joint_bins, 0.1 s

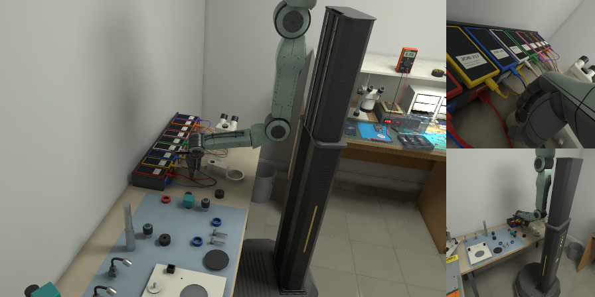R joints 8 -7 84 -38 -75 91, 406 -167 799, 0 0 -100, 1 -100 0, 41, tips 20 27 148, 27 86 150, 5 87 150, -16 84 146. Torso joints 835. Base. Camera 406 1177 1745, -9 -85 -52, -100 7 6

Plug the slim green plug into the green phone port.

128 128 128 128 128 128 114 128 129 128 128 127 128 128 128 128 128 128 128 128 128 128 128
